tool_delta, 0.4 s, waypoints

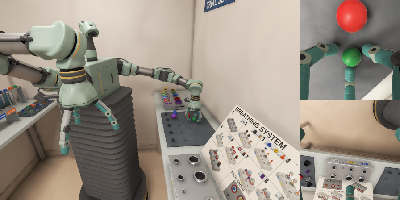R -195 246 380, 0 100 0, 31 0 95, 142, tips 0 -82 147, 71 41 147, -71 41 147. L 281 564 954, 0 100 0, 49 0 87, 43, tips 0 30 147, 25 -14 146, -25 -15 147. Base. Camera 583, -2 39 92, 100 5 0

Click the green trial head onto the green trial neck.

L500503500500500500494t500495500i497502500m504503500 B500500500
